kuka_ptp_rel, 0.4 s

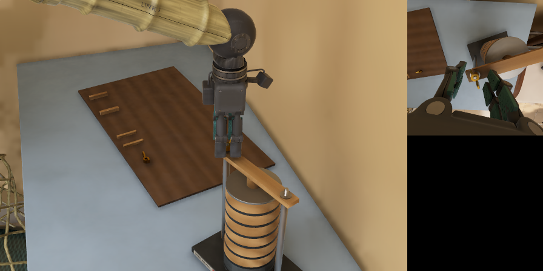R joints 142 35 19 91 -44 -64 19, 792 -395 295, -1 0 -100, -2 -100 0, 48. Torso joints 603. Base. Camera 693 -1276 942, 5 81 -58, 100 -6 0

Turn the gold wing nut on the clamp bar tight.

PTP_REL {A1 -3.02, A2 5.29, A3 8.09, A4 -0.07, A5 -7.40, A6 -4.82, A7 -41.68}
